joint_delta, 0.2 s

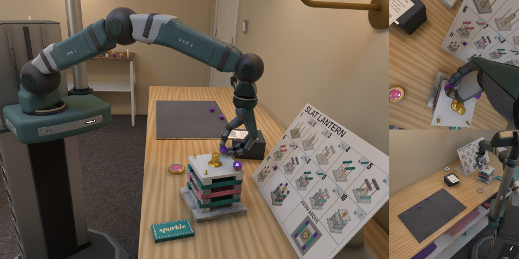R joints -32 53 55 71 -11, 570 329 158, -44 -41 -80, 59 54 -60, 14, tips 15 32 123, 21 61 125, 4 62 125. Torso joints 615. Base. Camera 1082 -292 545, -67 63 -39, 67 74 5

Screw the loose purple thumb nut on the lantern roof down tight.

R511491520489649486t500504499i500497499m500498500 B500500500
